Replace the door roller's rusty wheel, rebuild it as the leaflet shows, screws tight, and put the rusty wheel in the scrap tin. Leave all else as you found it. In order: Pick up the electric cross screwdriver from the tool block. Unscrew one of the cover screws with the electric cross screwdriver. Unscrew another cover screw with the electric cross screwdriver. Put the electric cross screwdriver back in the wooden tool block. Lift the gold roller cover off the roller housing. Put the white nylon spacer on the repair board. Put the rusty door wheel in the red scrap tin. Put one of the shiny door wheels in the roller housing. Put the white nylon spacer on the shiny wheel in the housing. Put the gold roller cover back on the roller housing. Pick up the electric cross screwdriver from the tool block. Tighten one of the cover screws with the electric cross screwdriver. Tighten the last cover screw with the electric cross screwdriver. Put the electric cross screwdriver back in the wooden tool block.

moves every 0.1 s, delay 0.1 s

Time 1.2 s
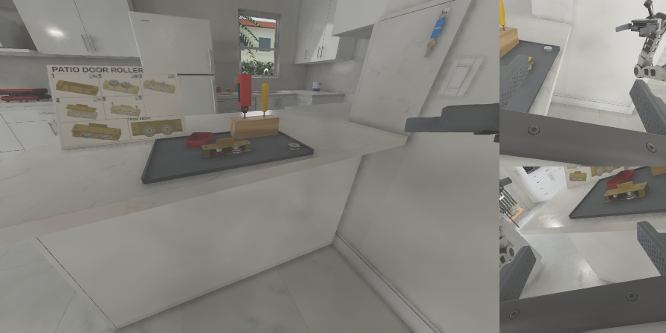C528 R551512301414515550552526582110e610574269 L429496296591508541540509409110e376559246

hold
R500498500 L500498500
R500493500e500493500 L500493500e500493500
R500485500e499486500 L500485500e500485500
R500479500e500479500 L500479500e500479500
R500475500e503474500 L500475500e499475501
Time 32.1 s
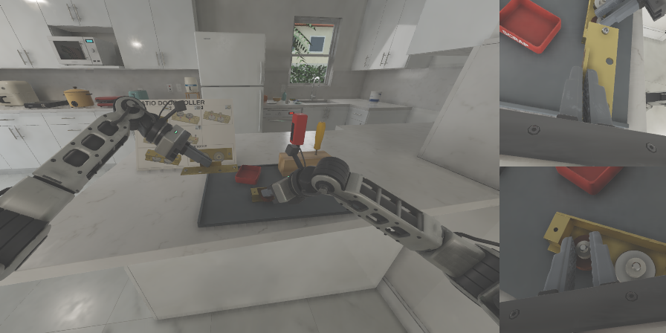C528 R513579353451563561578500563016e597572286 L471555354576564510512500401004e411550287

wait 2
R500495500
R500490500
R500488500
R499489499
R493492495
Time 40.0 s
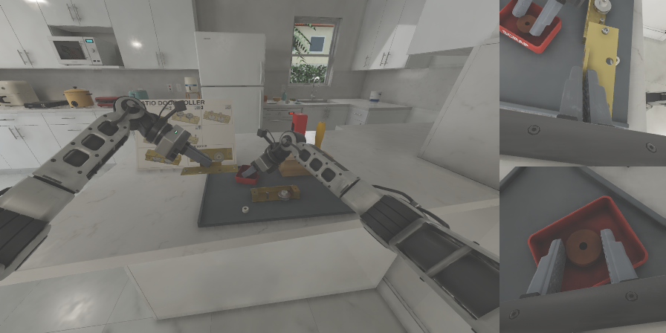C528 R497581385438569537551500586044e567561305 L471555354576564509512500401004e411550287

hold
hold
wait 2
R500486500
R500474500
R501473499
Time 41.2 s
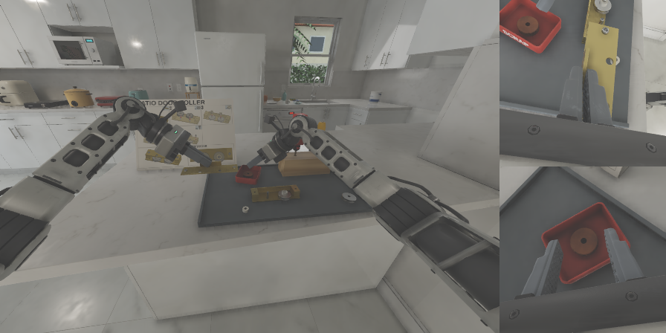C528 R505569382439569539554500584048e575557304 L472555354576564509512500401004e412550287

R545501480501505501500
R546501480500506501500
R546501481500506501500e537507472
R546500481501506502504
R546500481501506501500
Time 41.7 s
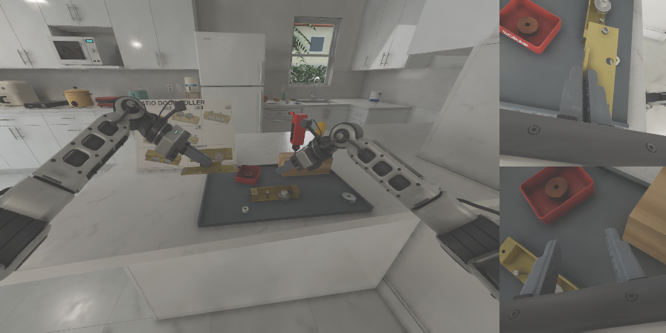C528 R532569371443567548564499577049e601563287 L471555354576564509512500401004e411550287

R546500481501505501500
R546501481501505501500
R546501481500506501500
R546501481500506501500
R546501481501506501504
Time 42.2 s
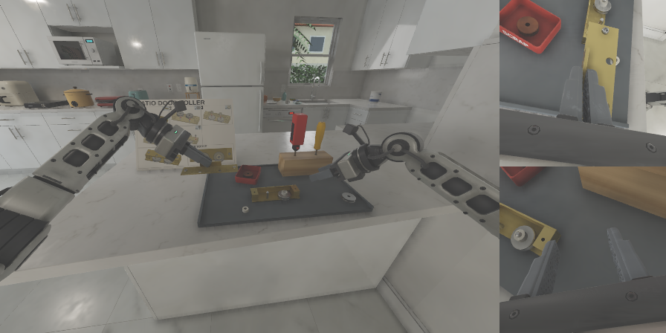C528 R557569360447565555572500569052e619557267 L471555354576564509512500401004e411550287

R544503482501505501500
R538505484500505501500
R523510490500503501500
R509514496
R502511499
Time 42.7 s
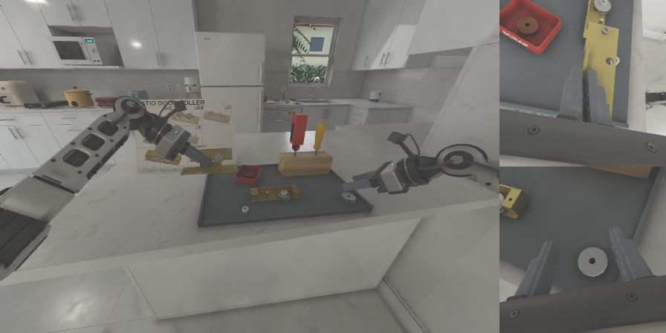C528 R575572352451563560577500563056e627541252 L471554354576564510512500401004e411550287

R501504500
hold
hold
R501504500
R502509500
R501512500
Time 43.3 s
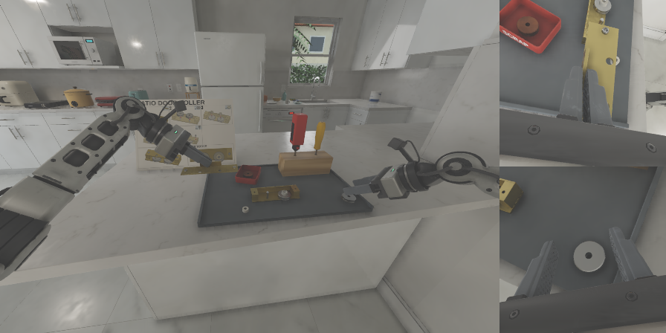C528 R576575352451563560577500563056e627540251 L471555354576564510512500401004e411550287

R500513500
R500513500
R500512500
R500507499
hold
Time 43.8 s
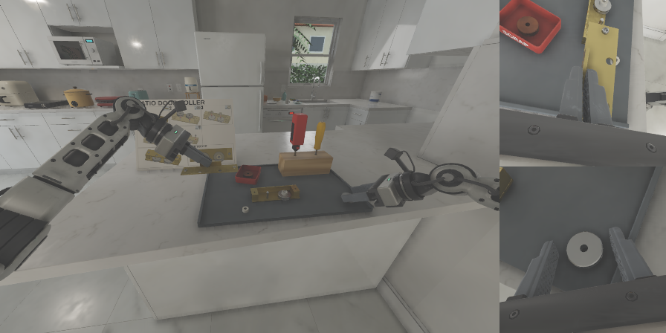C528 R576582352451563560577500563056e627541251 L471555354576564510512500401004e411550287

R500500500
hold
R500500500500500500460
R500499500500500500460
R500500500500500500460
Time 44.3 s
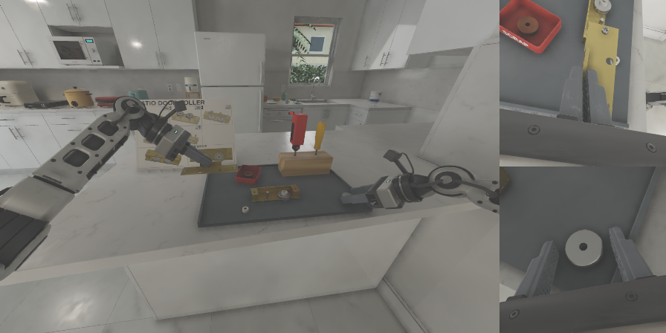C528 R576582352451563560577500563056e627542251 L471555354576564510512500401004e411550287

R500500500500500500490
R500500500500500500490
R500500500500500500490
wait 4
R500493500
R500486500
R500481500
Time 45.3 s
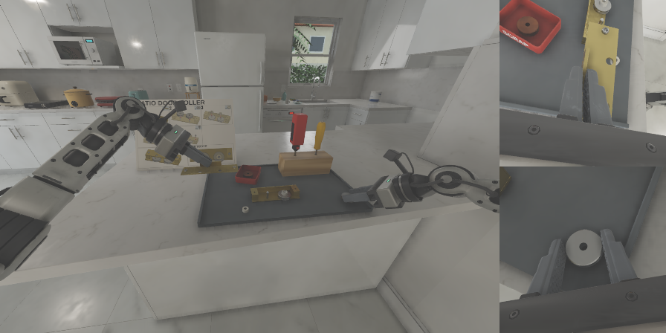C528 R576581352451563560577500563039e627541251 L471555354576564509512500401004e411550287

R498481499
R485482500
R471485500
R459491500
R452497500
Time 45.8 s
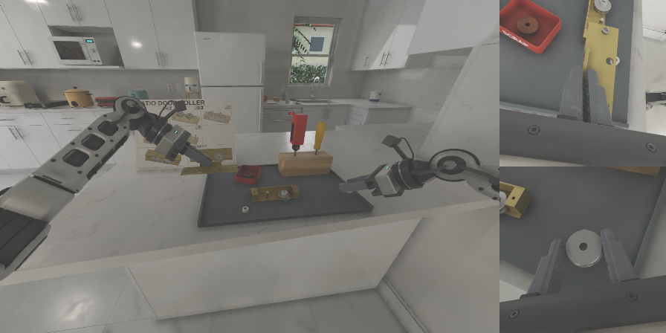C528 R568572352451563560577500563039e625548256 L471555354576565510512500401004e411550287

R449499501
R449499500
R450499500501500500500
R450500500
R450500500
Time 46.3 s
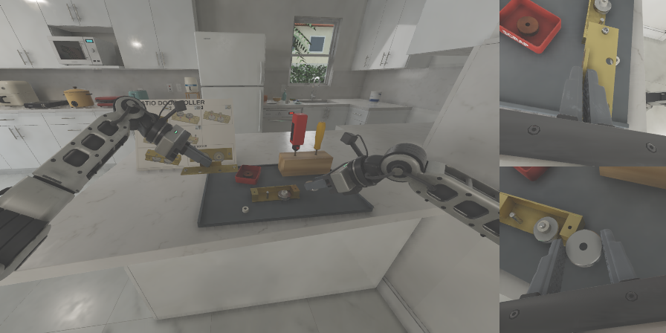C528 R543571352451563560577500563039e616561269 L471555354576565510512500401004e411550287

R450500499 L500500500500500499500
R452500499
R457501500
R471505500 L500499500
R485509500
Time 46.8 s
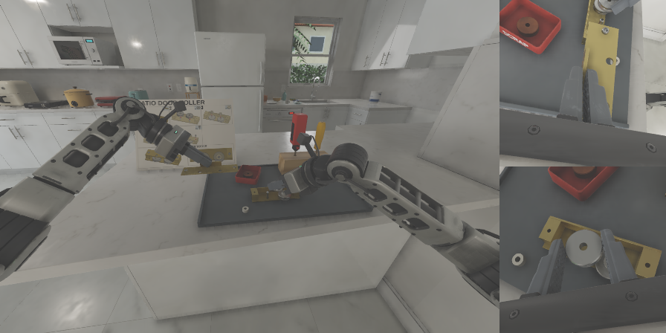C528 R517572353451563560578499563039e598570286 L472555354576564510512500401004e411550286

R495507500
hold
hold
R500499499
R500500499
R499502499
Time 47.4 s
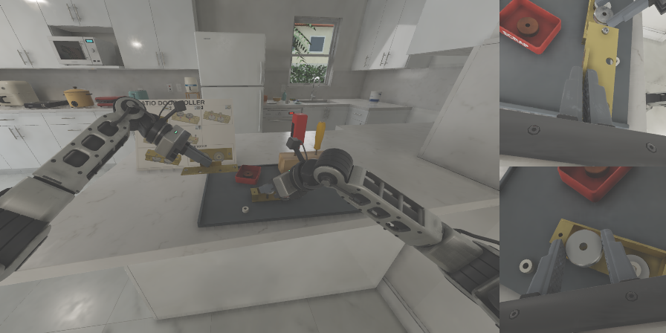C528 R513574352451563560577500563039e596572287 L472555354576564510512500401004e411550287

R500504499
R500505499
R500505500
R500506500
R500506500
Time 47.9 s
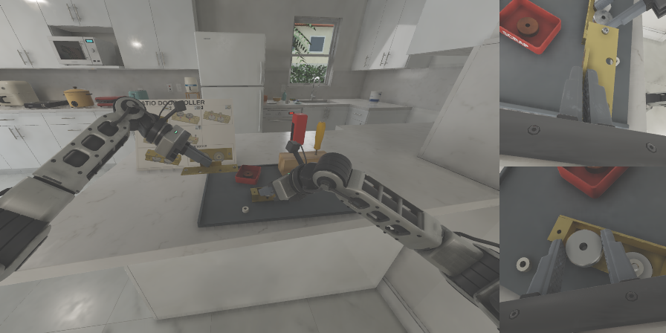C528 R513576352451563560577500563039e596572286 L472555354576564510512500401004e411550287

R500505499
R500505500
R500506500
R500506500
R500505500
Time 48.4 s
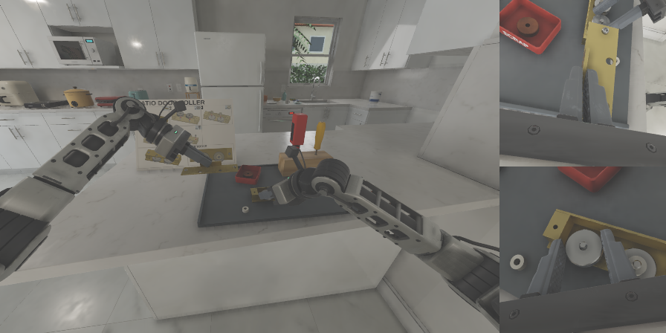C528 R513580352451563560577500563039e596574285 L472555354576564510512500401004e411550287

R500504500
hold
hold
hold
R500500499500500500510
R500500499500500500506
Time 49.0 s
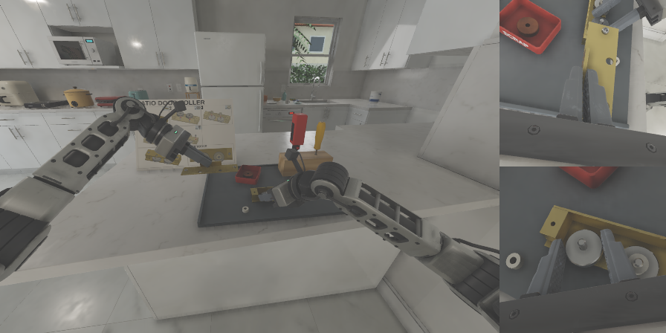C528 R513581352451563560577500563040e596574284 L472555354576564510512500401004e411550287

R500500500
hold
R500494500
R500482500
R499475499
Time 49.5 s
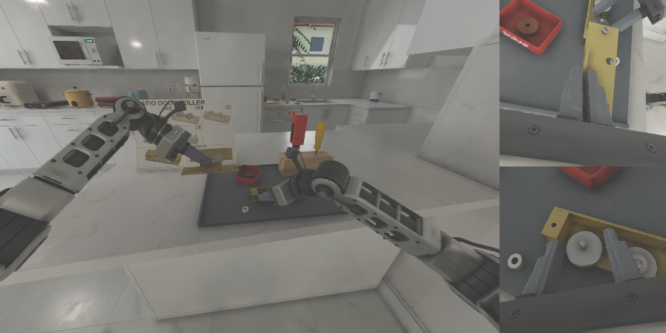C528 R513579352451563560577500563045e596574284 L472555354576564510512500401004e411550287

R497478498
R490484493500500500493
R477490484
R467497477500500500494
R464501474
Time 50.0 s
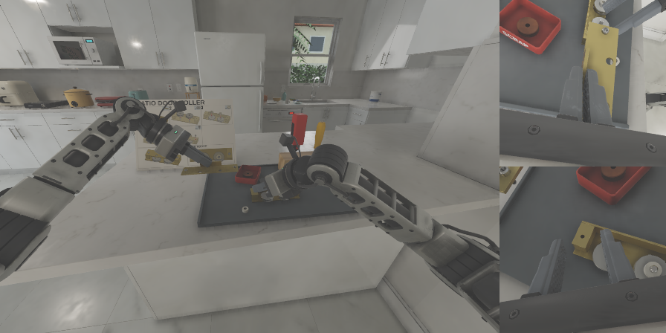C528 R506570347451563560577500563032e592571290 L471555354576564510512500401004e411550287

R471505479
R484512488
R494514496
hold
R500501500
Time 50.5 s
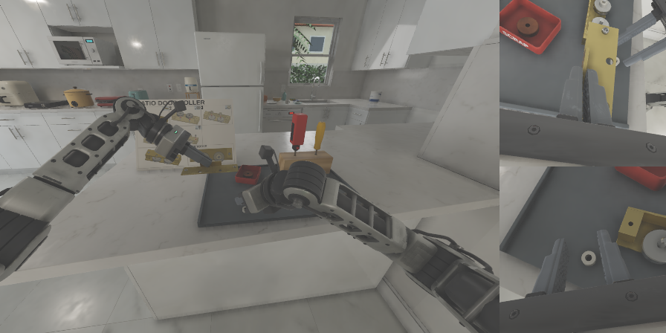C528 R495575340451563560578500563032e583575292 L472555354576564510512500401004e411550287

hold
hold
R501504499
R501508499
R501511499
R501513500
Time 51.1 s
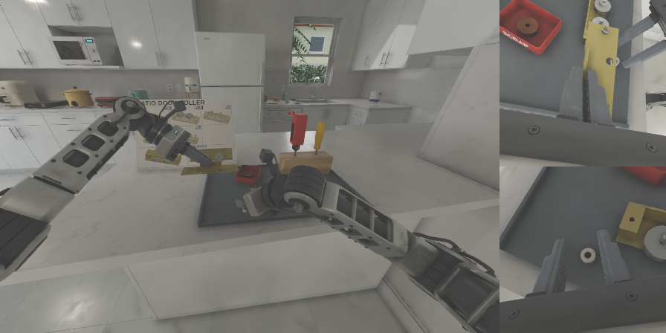C528 R496577340451563560577500563032e584576291 L472555354576564510512500401004e411550287

R500513500
R500512500
R500507500500500501500
hold
hold
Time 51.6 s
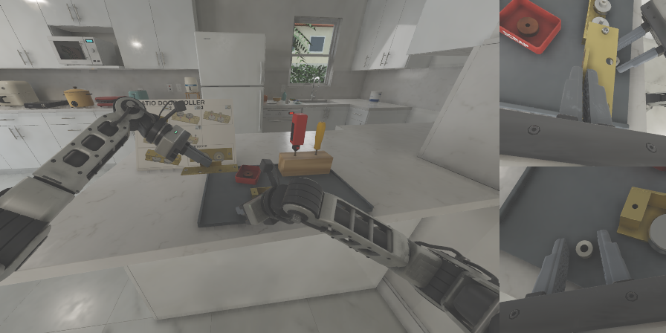C528 R496583340450563560577500563032e585579288 L472555354576564510512500401004e411550287

hold
R500499500500500500468
hold
hold
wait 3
R500494500
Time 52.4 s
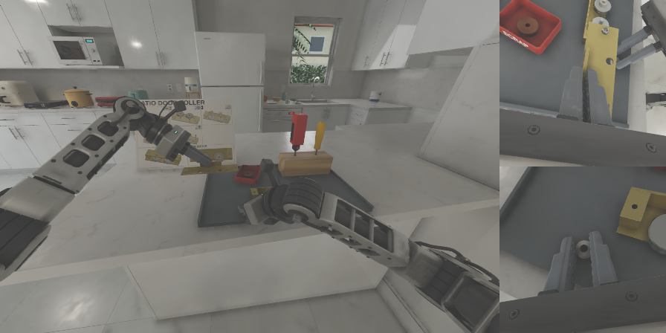C528 R496582340450562560577500563016e585579288 L472555354576564510512500401004e411550287

R500486500
R500482500
R502481501
R513482510
R525485519
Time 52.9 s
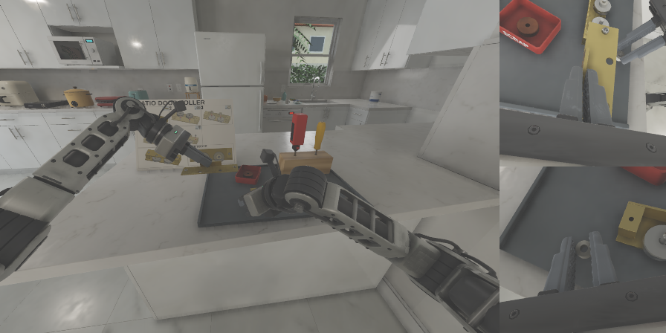C528 R496576340450562560577500563016e584576291 L472555354576564510512500401004e411550287

R534492525
R535498527
R525505520500500499500
R513510510
R505508504
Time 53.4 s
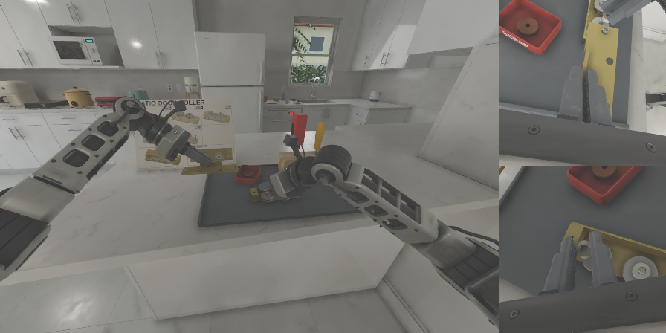C528 R511572352451563560577500563016e594571288 L472555354576564510512500401004e411550287

hold
hold
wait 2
R500501499
R500503499
R500505500
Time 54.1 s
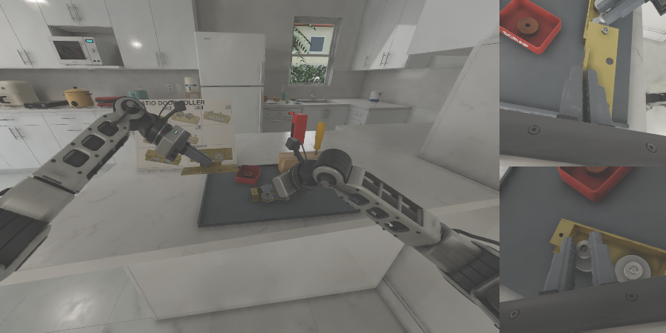C528 R513575353451563560577500563016e595572287 L472555354576564510512500401004e411550287

R500506500
R500506500
R500505500
R500505500
R500505500
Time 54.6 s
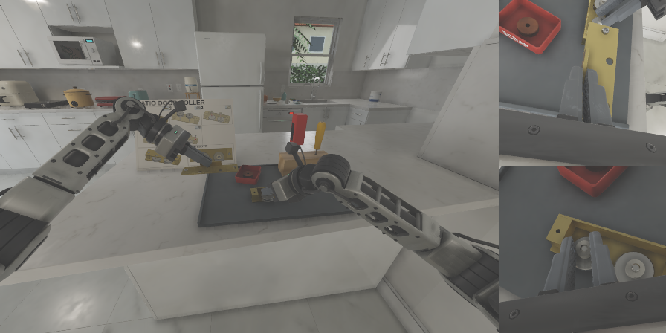C528 R513578353451563560577500563016e596573286 L472555354576564510512500401004e411550287

hold
hold
R500501499500500500514
hold
R500500500
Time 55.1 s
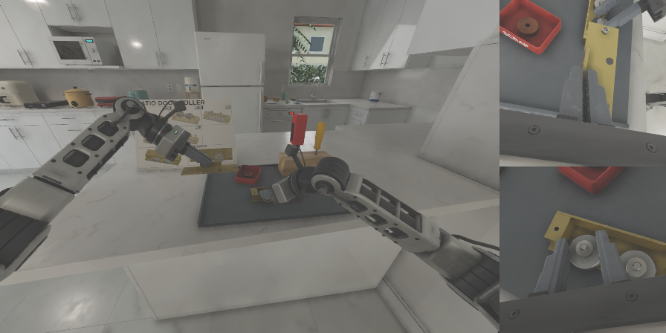C528 R513579352451563560577500563030e596574285 L472555354576564510512500401004e411550287

R500494500
R500485500
R501481500
R502481500500498500500
R507486500500494501500
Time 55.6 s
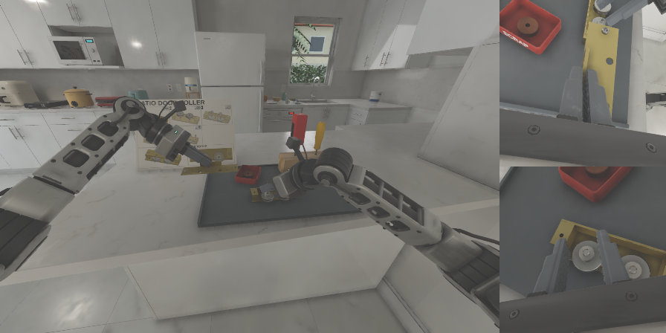C528 R513573352451563560577500564030e595572287 L472555354576564510512500401004e411550287

R515492501501489501500
R520496500501485502500 L505501500
R522496499501483502500 L514503502
R523496500501483502500 L527506503
R524497500501483503500 L538509504
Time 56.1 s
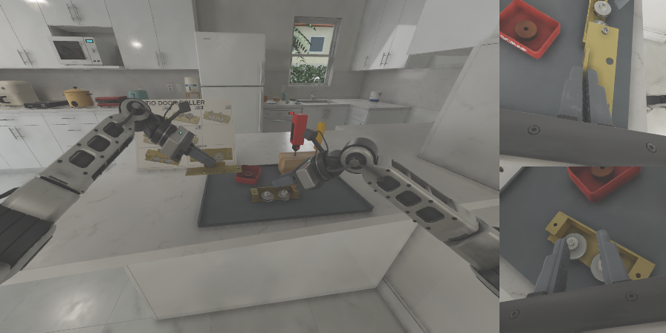C528 R522569352436561547560501580030e603567283 L476556355576564510512500401004e413551287

R524497499501483503500 L546511505
R523497499501483502500 L550512506
R523497499502482502500 L551512506
R524497499502482502507 L551512506
R527501498501484502500 L550512506
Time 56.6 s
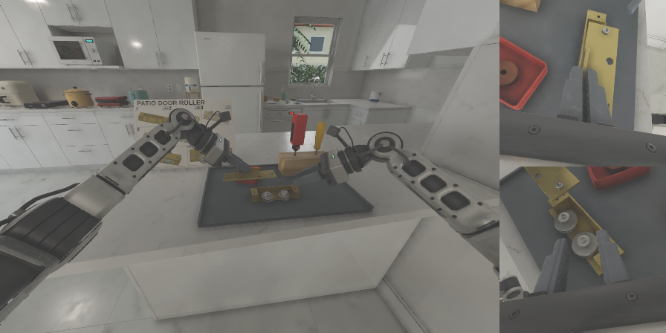C528 R535567352421556525531501595030e607565279 L501562358576564509512500401004e427552292

R529507497501486502510 L547513505
R526511497501490501500 L534515504
R519514498 L516518501
R511511499 L503514500
L500506500
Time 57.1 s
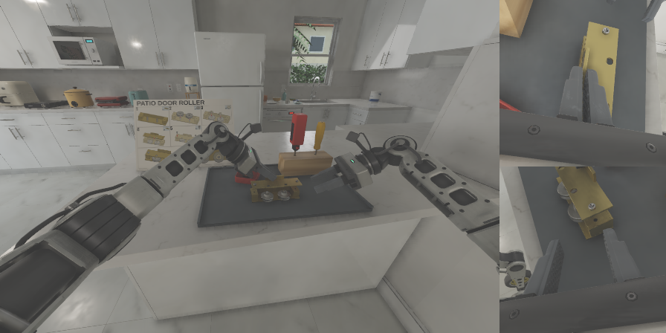C528 R548572351417554511513500599044e608566278 L519571360576564510512500401004e442553294

hold
hold
hold
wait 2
R499498502500503500500 L498502501
R499494504500506500503 L498504501
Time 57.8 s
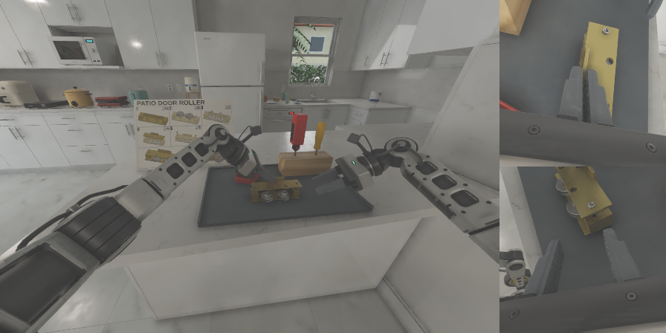C528 R548572351417554512514500599044e608565278 L519571360576564510512500401004e442553294

R498490506500510500500 L498504501
R498488509499514499504 L499503500
R497486511499517499500 L500503500
R498485512499518499500
R498485511499518500500 L500501500
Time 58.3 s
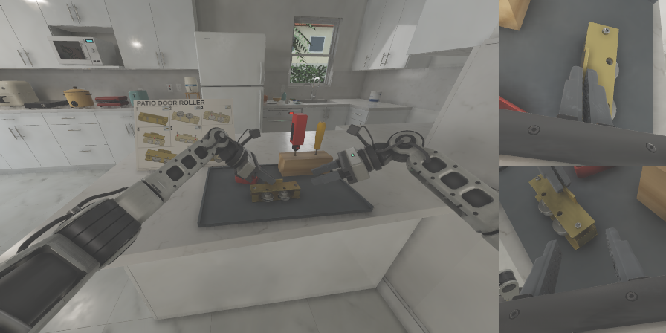C528 R547565356424556533541501591049e611562276 L519574360576564510512500401004e442554293

R498485511500518500504 L500501500
R498484511500518499500 L500501500
R498484511499518499503
R498484511499518500500
R499485511499518500500
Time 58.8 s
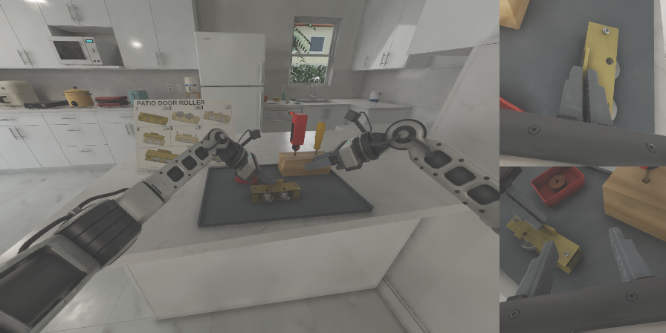C528 R546558362438557554566501575056e613559276 L519574360576564510512500401004e442554293

R499485510499518499500
R499485510499518499504
R499485511499518500500
R499484511500517500500
R499484511500517499500
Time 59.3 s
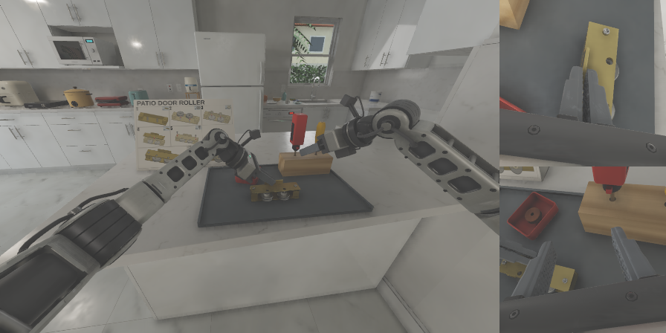C528 R546550368460559570587502549060e609556282 L519574360576564510512500401003e442554293

R499484512499518499505
R499483514499519499500
R499482516499518500500
R499482521500515500500
R498483526500512499500
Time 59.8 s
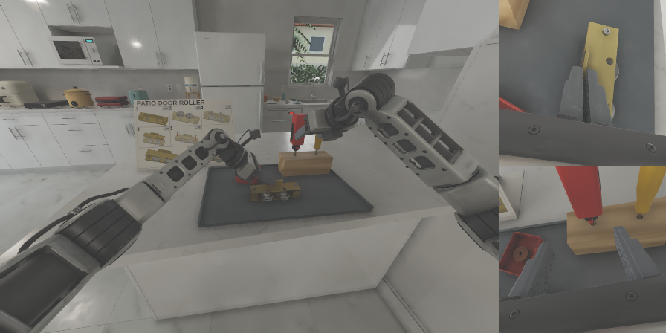C528 R545540376485560579598501518065e599551293 L519574360576564510512500401003e442554293

R498487525500507499500
R498492520
R499497511
hold
R500499500
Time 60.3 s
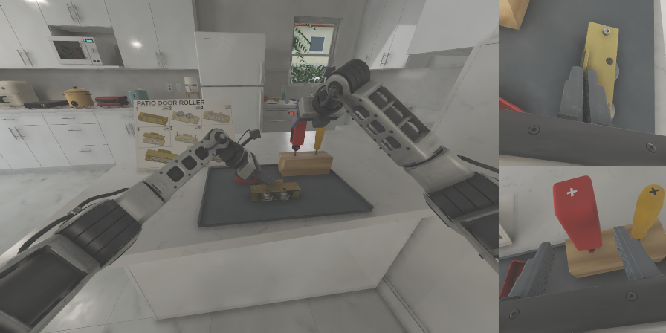C528 R544536385493560579600500509065e589546301 L519574360576564510512500401003e442554293

hold
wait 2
L500497499
L500495499
L500493500
L500493500
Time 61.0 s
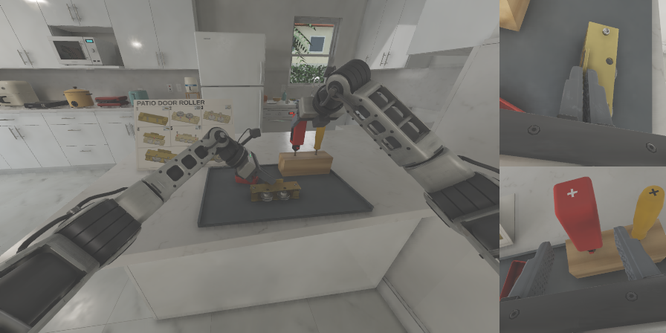C528 R544535386493560580600500509065e589546301 L519573360576564510512500401003e442553294

L500495500
hold
hold
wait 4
L499499501500501500500
L499499501500502500500
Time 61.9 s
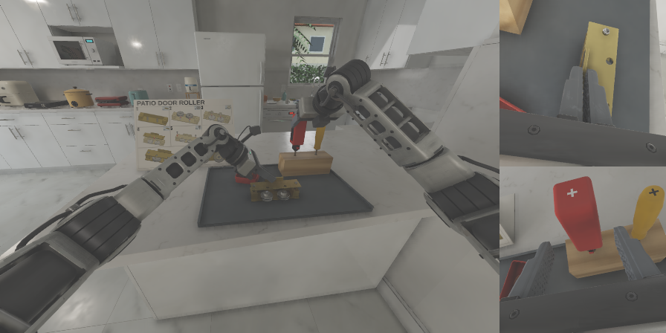C528 R544535386493560580600500509065e589546301 L519571360576564509512500401003e442552294

L499499501
hold
hold
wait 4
L501502500
L501504500
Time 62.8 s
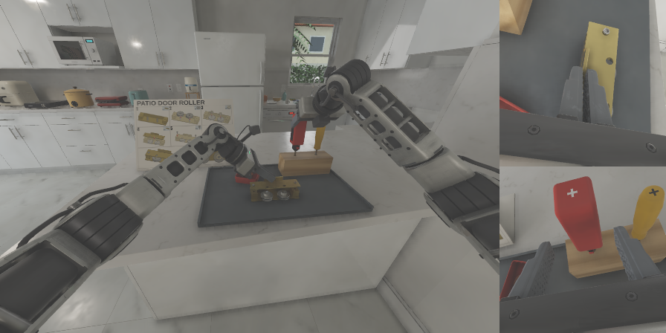C528 R544535386493560580600500509065e589546301 L518571360576564508511500401003e443552294

L501505499500499500500
L500504500
L500503500
L500502500
L500502499
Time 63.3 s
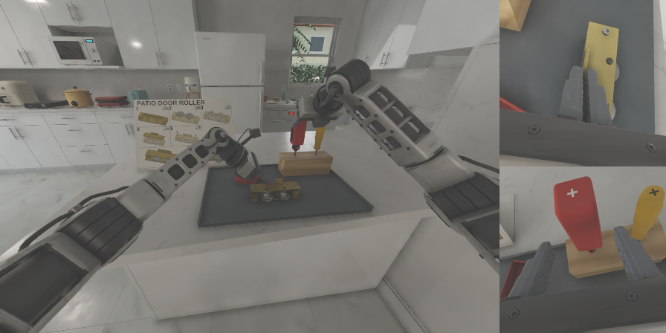C528 R544535386493560580600500509065e589546301 L519574361576564509512500401003e443553294

hold
hold
L500500500
hold
hold
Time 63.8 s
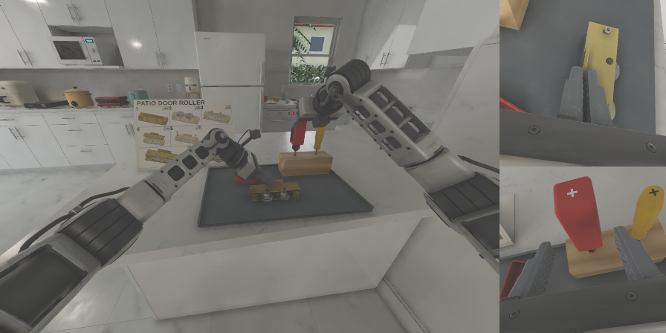C528 R544535386493560580600500509065e589546301 L519574360576564509512500401003e442553293

hold
hold
hold
L500497500
L500494500
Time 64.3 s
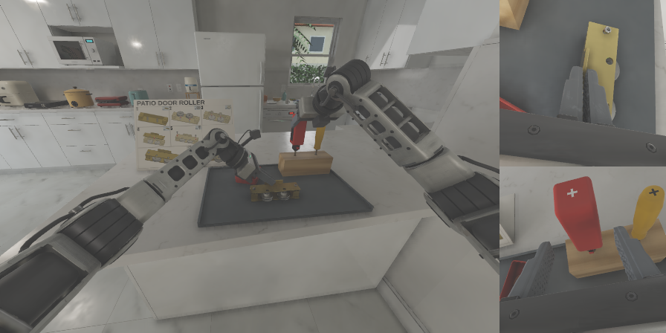C528 R544535386493560580600500509065e589546301 L519574360576564509511500401003e443553293

L500492500
L500493500
L500495500
hold
hold
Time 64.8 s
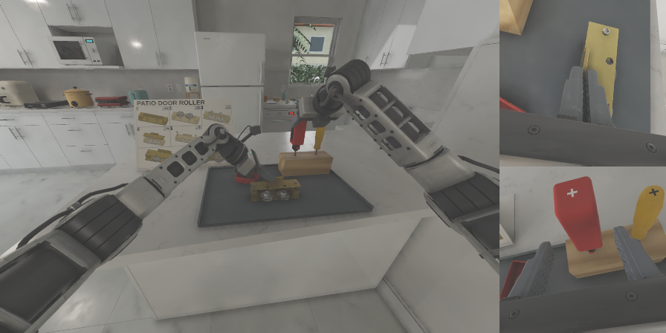C528 R544535386493560580600500509065e589546301 L519571360576564509511500401003e443552294

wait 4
L500502500500501500500
L499504500
L500504500500501500500
L499504500
L500503500
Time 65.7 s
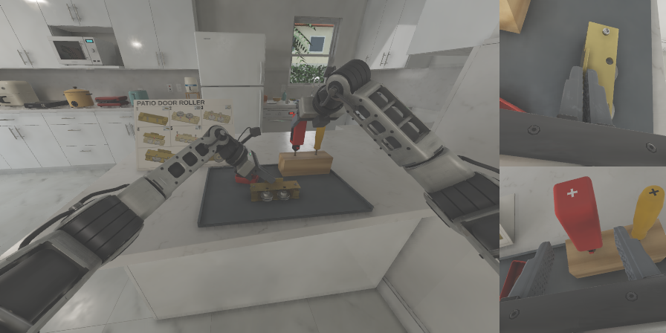C528 R544535386493560580600500509065e589546301 L519573360576564508510500401003e443552294

L500502500
L500502500
L500502500
hold
hold
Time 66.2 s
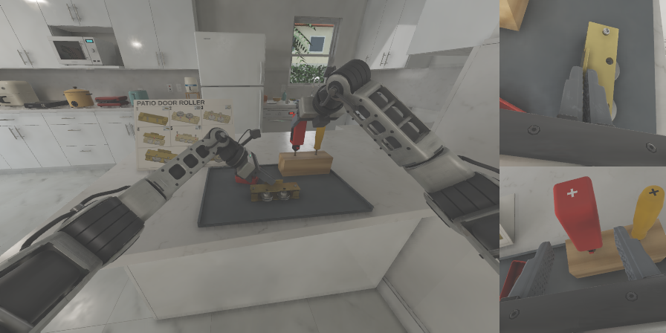C528 R544535386493560580600500509065e589546301 L519574361576564508510500401003e443553294

hold
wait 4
L500497500
L500495500
L500493499
L500493499
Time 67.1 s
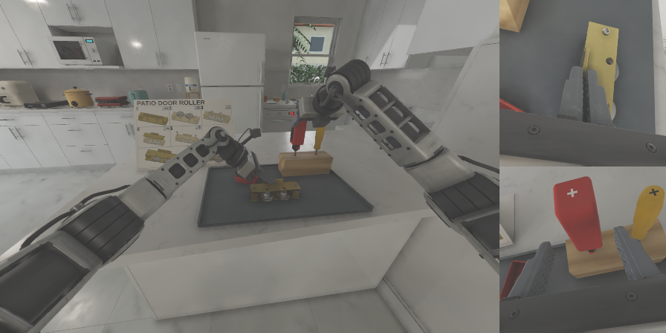C528 R544535386493560580600500509065e589546301 L519573360576564508510500401003e443552294

L499495500
hold
hold
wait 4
L500501500
L500503501
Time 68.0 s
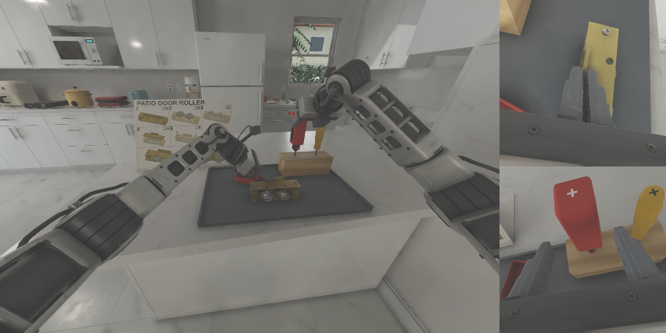C528 R544535386493560580600500509065e589546301 L519572360576564508510500401003e443551294

L501505501
L501504500
L500503500
L499502500
L500502500
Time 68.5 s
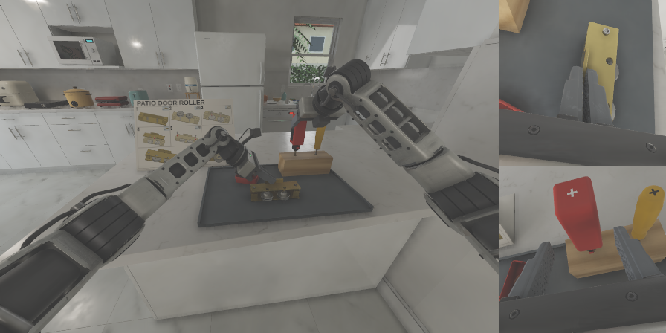C528 R544535386493560580600500509065e589546301 L519574361576564508510500401003e443552294

L500502500
hold
hold
hold
hold
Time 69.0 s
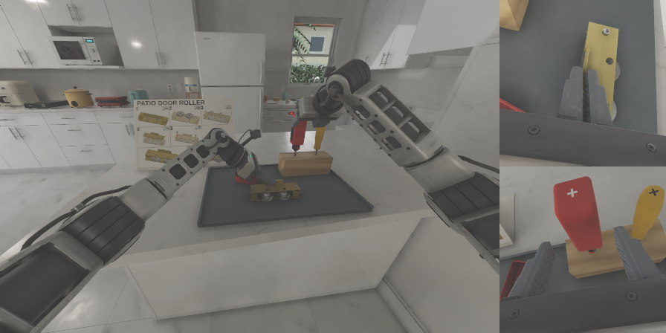C528 R544535386493560580600500509065e589546301 L519574361576564508510500401003e444553294

hold
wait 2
L500497499
L500494499
L500492500
L500493500
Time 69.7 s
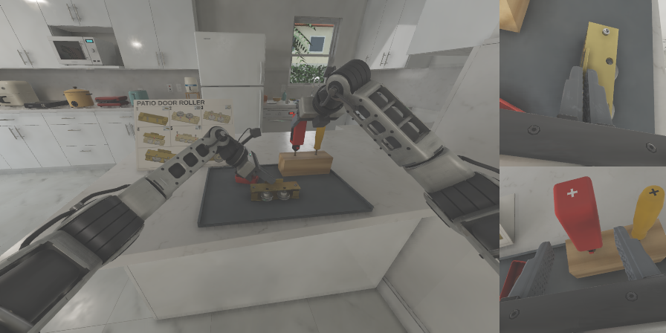C528 R544535386493560580600500509065e589546301 L519573360576564508510500401003e443552294

L500495500
hold
hold
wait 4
L500502500
L500504500
